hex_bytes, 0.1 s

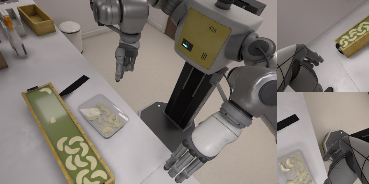R -6 441 466, -12 82 -56, 17 57 80, 42, tips 12 11 130, 16 91 132, 7 47 80, -11 43 71. L 185 423 186, 0 100 0, 77 0 64, 104, tips 9 10 133, 25 -112 135, 7 -113 135, -11 -113 131. Camera 632, 11 74 67, 99 -14 0

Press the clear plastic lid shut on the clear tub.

done
